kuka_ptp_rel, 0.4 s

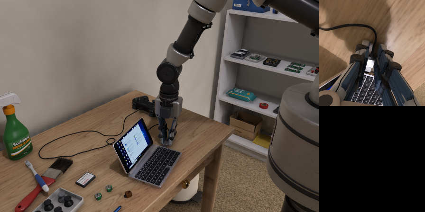R joints -25 57 98 0 25 93, 474 205 785, 0 0 -100, -93 -37 0, 16. Torso joints 77. Camera -28 873 1362, 55 -68 -48, -77 -64 1

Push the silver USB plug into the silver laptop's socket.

PTP_REL {A1 -0.36, A2 0.11, A3 -0.30, A4 -0.02, A5 0.17, A6 0.89}
GRIP(9.5)
